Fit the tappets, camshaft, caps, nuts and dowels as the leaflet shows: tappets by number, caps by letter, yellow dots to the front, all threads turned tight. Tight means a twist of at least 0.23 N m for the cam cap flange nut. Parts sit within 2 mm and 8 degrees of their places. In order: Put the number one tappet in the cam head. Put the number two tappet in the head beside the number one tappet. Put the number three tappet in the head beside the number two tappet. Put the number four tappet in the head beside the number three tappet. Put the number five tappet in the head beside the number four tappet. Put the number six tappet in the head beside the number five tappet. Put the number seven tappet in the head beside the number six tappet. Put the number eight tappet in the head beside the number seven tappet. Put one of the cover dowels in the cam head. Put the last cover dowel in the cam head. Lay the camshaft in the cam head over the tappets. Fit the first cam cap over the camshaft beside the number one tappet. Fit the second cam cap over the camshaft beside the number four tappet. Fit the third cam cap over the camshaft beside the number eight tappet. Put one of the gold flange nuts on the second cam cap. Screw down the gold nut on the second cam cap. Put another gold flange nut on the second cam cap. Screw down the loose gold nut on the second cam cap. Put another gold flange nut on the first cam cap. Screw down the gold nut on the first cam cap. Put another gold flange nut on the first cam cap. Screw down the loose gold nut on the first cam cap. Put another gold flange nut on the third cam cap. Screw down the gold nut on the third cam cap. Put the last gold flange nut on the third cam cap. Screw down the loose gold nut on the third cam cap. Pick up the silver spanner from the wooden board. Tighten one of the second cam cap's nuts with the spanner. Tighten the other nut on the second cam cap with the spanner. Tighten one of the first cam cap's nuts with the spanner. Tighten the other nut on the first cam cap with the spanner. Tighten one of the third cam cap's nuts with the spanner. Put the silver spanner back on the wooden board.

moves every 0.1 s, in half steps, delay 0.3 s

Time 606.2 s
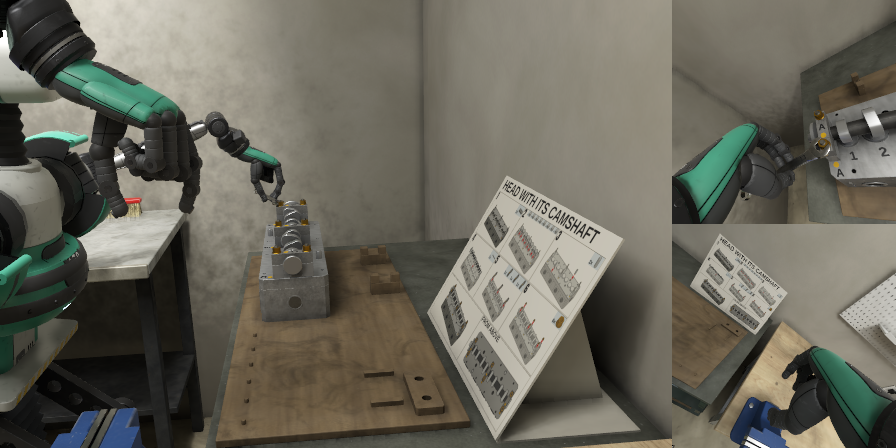C514 R456530396500600500600500507030t515516625i515578626m506544574r490540566l478539559e392542351 L454583640504600502411505455008t514465624i524443624m505442624r490457556l478458551e353558604

L492500506
L493498508
L496486505
L501476502
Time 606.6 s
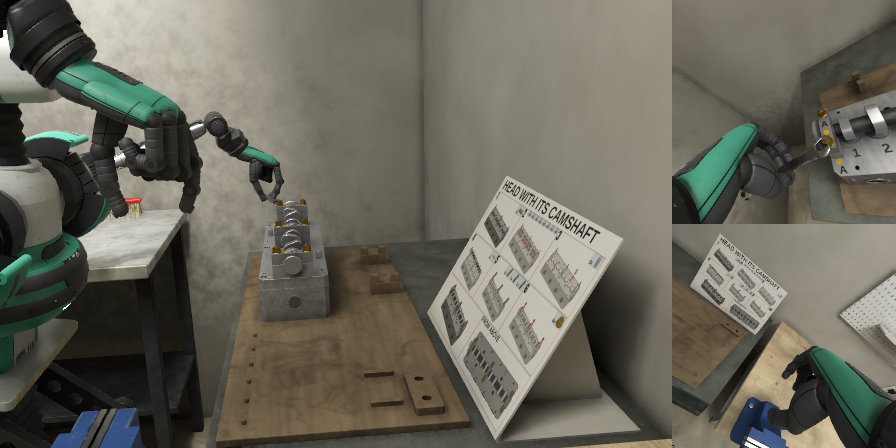C514 R456530397500600500600500507030t515516625i515578626m506544574r490540566l478539559e392542351 L453583642505600502411505455008t514465624i524443624m505442624r490457556l478458551e352558604

L512468496
L522466493500502500500
L540472489502504499500
L556482487502504499500
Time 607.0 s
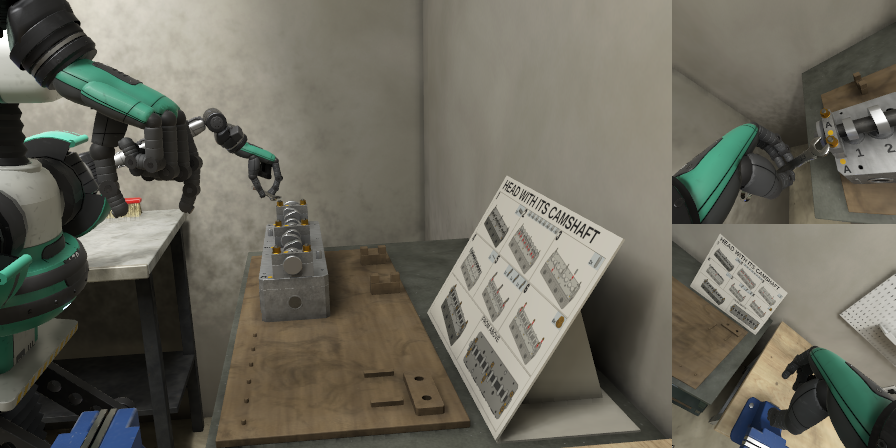C514 R456530397500600500600500507030t515516625i515578626m506544574r490540566l478539559e392542351 L453579642505600502411505455008t514465624i524442624m505442624r490457556l478458551e354557604

L562494485500504497500
L559500485500504497500
L544502488502504499500
L529500492
